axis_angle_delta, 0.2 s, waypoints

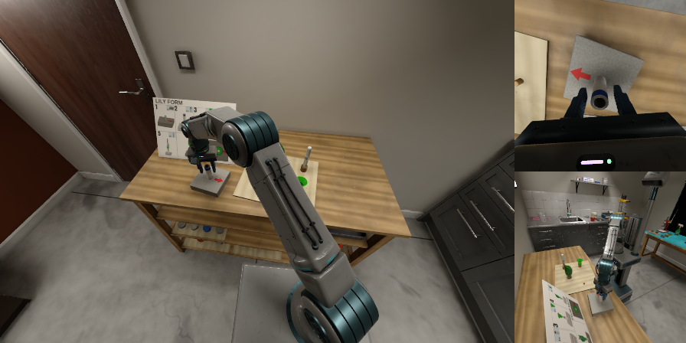R 532 424 912, 2 -1 -100, -17 99 -1, 45. Camera 2 157 1520, 66 6 -75, 9 -100 0

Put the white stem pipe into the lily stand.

position: 0.0 -0.1 -0.1; rotation: 0.19 0.80 -0.57 0.9; gripper: 5.0
